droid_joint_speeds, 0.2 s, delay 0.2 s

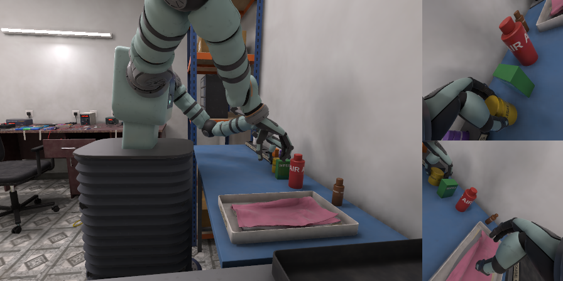R joints 110 94 -126 141 52 -58 107, 402 -289 151, 0 0 -100, 100 1 0, 49, tips 12 9 104, 18 70 105, 4 70 105. L joints 46 12 -37 89 43 -91 56, 539 -3 47, 0 1 -100, -93 37 0, 35, tips 13 -13 104, 18 -61 105, 4 -61 105. Torso joints 241. Base. Camera 187 -861 308, 8 98 -19, 100 -8 1

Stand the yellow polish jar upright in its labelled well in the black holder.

[0.00, 0.00, 0.00, 0.00, 0.00, 0.00, 0.00, 0.39, 0.000, 0.000, 0.000, 0.000, 0.000, 0.000, 0.000, 0.000, 0.000, 0.05, -0.01, 0.07, 0.08, 0.10, -0.18, 0.05, 0.74, 0.000, 0.000, 0.000, 0.000, 0.000, 0.000, 0.000, 0.000, 0.000, 0.000, 0.000, 0.000, 0.00]
